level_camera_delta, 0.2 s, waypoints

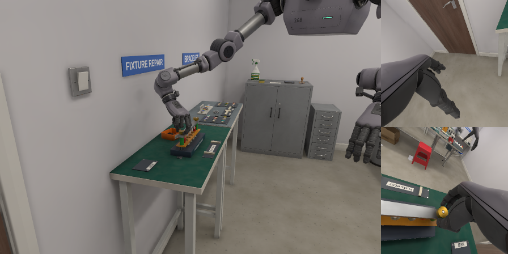R -37 356 1066, 0 100 0, 75 0 -66, 31, tips 15 24 124, 23 70 125, 5 70 125, -11 40 66, -27 37 59. L 481 270 645, 0 100 0, 79 0 62, 96, tips 15 12 123, 26 -105 124, 5 -106 125, -16 -106 122, -40 -102 103. Base. Camera 476, 0 30 95, 100 -1 0

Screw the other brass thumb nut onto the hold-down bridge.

R500501500500504500496t500503500i500496500m500497500r500500500l500500499 B500500500
